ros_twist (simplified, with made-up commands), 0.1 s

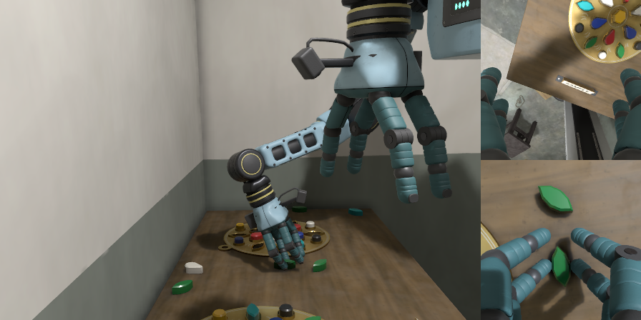R 325 -280 26, -36 23 -91, 53 85 0, 19, tips 19 -17 131, 19 18 131, -19 18 131, -19 -18 131. L 431 137 289, 0 0 -100, 0 -100 0, 112, tips 19 66 131, 19 -66 131, -19 -66 131, -19 66 131. Base. Camera 702 488 374, -33 -93 -15, -94 33 -4

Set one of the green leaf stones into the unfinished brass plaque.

right_twist: {linear: {x: 0.000, y: 0.000, z: 0.000}, angular: {x: 0.00, y: 0.00, z: 0.00}}
right_gripper: {position: 0.011}
right_thumb: {thumb_x: 0.000, thumb_y: 0.000, thumb_z: 0.000}
right_index: {index_x: 0.000, index_y: 0.000, index_z: 0.000}
right_middle: {middle_x: 0.000, middle_y: 0.000, middle_z: 0.000}
right_ring: {ring_x: 0.000, ring_y: 0.012, ring_z: -0.001}
left_twist: {linear: {x: 0.000, y: 0.000, z: 0.000}, angular: {x: 0.00, y: 0.00, z: 0.00}}
left_gripper: {position: 0.112}
left_thumb: {thumb_x: 0.000, thumb_y: 0.000, thumb_z: 0.000}
left_index: {index_x: 0.000, index_y: 0.000, index_z: 0.000}
left_middle: {middle_x: 0.000, middle_y: 0.000, middle_z: 0.000}
left_ring: {ring_x: 0.000, ring_y: 0.000, ring_z: 0.000}
cmd_vel: {linear: {x: 0.000, y: 0.000}, angular: {z: 0.00}}
